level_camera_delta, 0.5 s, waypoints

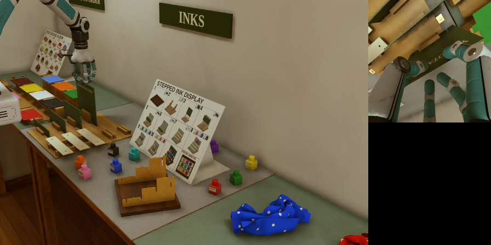R -459 546 1820, 0 100 0, 79 0 62, 23, tips 0 -18 147, 44 -15 147, 12 17 147, -12 17 147, -44 -14 146. Base. Camera 1617, 0 38 92, 100 0 0

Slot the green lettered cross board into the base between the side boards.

R500567500500500500499t500500499i500500500m500499500r501499500l501500500 B500500500
